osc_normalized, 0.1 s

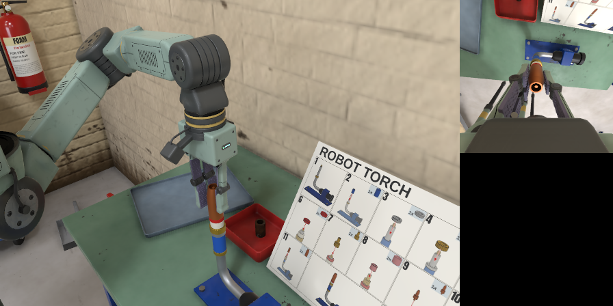R 437 -306 251, 0 0 -100, -22 -97 0, 25. Base. Camera -3 -650 673, 71 49 -51, 53 -84 -7

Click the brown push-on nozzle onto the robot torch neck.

[0.000, 0.000, 0.000, 0.000, 0.000, 0.000, 0.15, 0.000, 0.000, 0.000]
